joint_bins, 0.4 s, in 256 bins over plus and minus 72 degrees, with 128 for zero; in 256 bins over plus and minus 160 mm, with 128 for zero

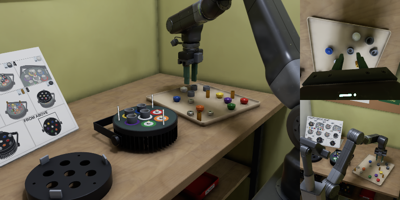R joints 21 47 61 0 72 -21, 605 -276 79, 0 1 -100, 0 -100 -1, 40. Torso joints 401. Base. Camera -49 677 414, 64 -69 -34, -74 -67 -4

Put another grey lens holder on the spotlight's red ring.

128 129 128 128 127 128 94 128 128 128 128
